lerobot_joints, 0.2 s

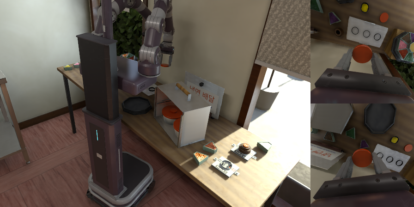R joints -15 26 11 110 0 42 0, 387 -99 292, -15 -4 -99, -26 97 0, 58. L joints -12 24 28 77 0 51 -1, 497 101 322, 0 -1 -100, 20 98 -1, 58. Torso joints 831. Base. Camera -979 -893 946, 72 45 -53, 56 -83 5
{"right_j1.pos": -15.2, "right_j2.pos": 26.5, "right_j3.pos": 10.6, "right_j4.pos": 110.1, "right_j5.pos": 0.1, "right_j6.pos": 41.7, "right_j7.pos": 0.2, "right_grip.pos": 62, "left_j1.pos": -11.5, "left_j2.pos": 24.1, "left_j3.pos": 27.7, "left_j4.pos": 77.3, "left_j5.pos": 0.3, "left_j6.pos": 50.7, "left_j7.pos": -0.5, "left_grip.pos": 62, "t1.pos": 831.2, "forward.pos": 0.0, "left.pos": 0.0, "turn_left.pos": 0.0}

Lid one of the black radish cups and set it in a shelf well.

{"right_j1.pos": -15.1, "right_j2.pos": 26.3, "right_j3.pos": 10.6, "right_j4.pos": 110.3, "right_j5.pos": 0.1, "right_j6.pos": 41.6, "right_j7.pos": 0.2, "right_grip.pos": 51, "left_j1.pos": -11.6, "left_j2.pos": 24.0, "left_j3.pos": 27.7, "left_j4.pos": 77.4, "left_j5.pos": 0.3, "left_j6.pos": 50.7, "left_j7.pos": -0.4, "left_grip.pos": 51, "t1.pos": 831.3, "forward.pos": 7.8, "left.pos": 50.9, "turn_left.pos": 1.4}
